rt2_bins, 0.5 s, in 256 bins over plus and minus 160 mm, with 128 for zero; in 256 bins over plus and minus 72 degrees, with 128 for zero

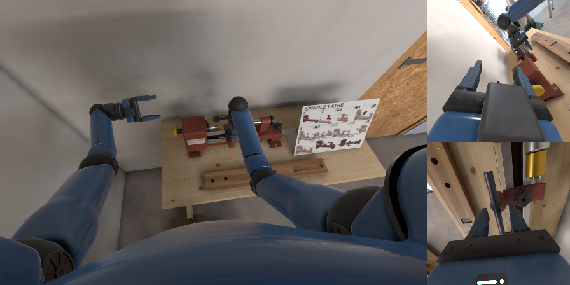R 567 -177 941, 1 0 -100, 100 0 1, 45. L 637 162 1130, 2 -100 -2, -57 0 -82, 72. Base. Camera 97 -9 1711, 50 -7 -86, -14 -99 0

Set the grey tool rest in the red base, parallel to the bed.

0 121 128 198 130 111 128 134 128 128 128 128 128 128 60 128 128 128
